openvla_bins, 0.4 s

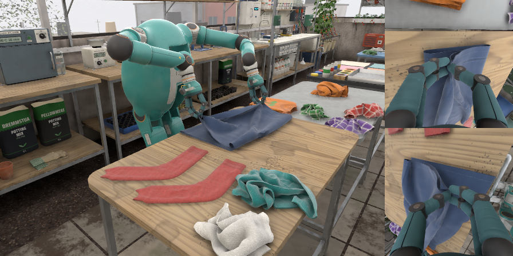R 30 -60 1207, 29 95 10, -82 19 54, 0, tips 0 -4 142, 12 8 145, -12 6 145. L 364 -136 1451, 31 94 11, 65 -12 -75, 0, tips 0 6 142, 12 -7 145, -12 -7 145. Base. Camera 1317, -1 -92 -39

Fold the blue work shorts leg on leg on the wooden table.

117 144 146 109 117 113 0 128 128 128 128 128 128 128 128 128 123 135 137 117 138 117 0 128 128 128 128 128 128 128 128 128 128 128 128
